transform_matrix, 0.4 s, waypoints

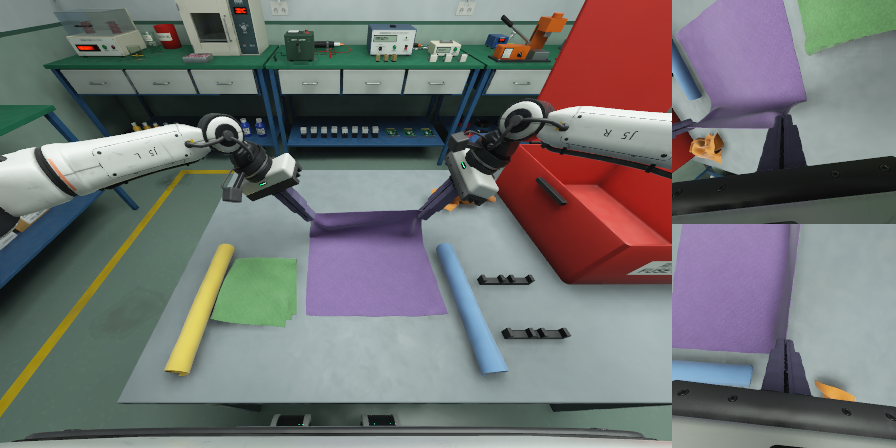R 545 -224 898, 11 34 -93, 99 -4 10, 2. L 543 68 895, 10 -49 -87, 13 87 -48, 2. Base. Head 0 48. Camera 149 0 1300, 67 0 -74, 0 -100 0
right matrix: 0.002 0.994 0.105 0.545 0.940 -0.038 0.340 -0.224 0.342 0.098 -0.934 0.898; gripper: 0.002
left matrix: -0.987 0.126 0.098 0.543 0.062 0.870 -0.488 0.068 -0.147 -0.476 -0.867 0.895; gripper: 0.002
base: 0.000 0.000 0.000
head: -0.002 0.839

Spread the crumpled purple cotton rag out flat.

right matrix: 0.005 0.995 0.104 0.505 0.939 -0.040 0.342 -0.233 0.344 0.096 -0.934 0.928; gripper: 0.000
left matrix: -0.934 0.350 0.069 0.503 0.288 0.853 -0.435 0.068 -0.211 -0.387 -0.898 0.925; gripper: 0.000
